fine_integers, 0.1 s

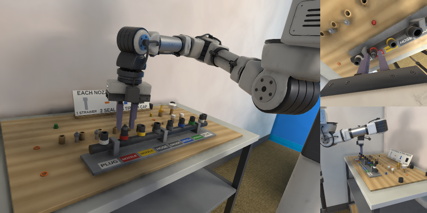R 510 253 105, 0 0 -100, -22 -98 0, 25. Base. Camera 76 496 312, 74 -61 -28, -60 -79 14
51005,25261,10538,31213,-3505,28,2462,0,0,0

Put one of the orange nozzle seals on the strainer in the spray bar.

51006,25258,10807,31212,-3511,8,2462,-9,-8,0
